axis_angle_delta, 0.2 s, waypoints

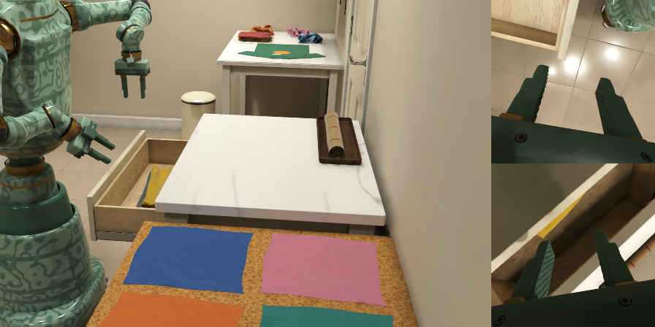R 337 -125 835, 64 42 -65, 0 84 54, 42. L 328 203 928, 1 1 -100, -100 -1 -1, 50. Base. Camera 899 -1647 1461, -9 92 -38, 99 10 2

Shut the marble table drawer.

right position: -1.7 0.4 -1.1; rotation: 0.93 -0.38 0.00 0.7
left position: 0.0 0.0 0.0
base: 0.0 0.0 0.0
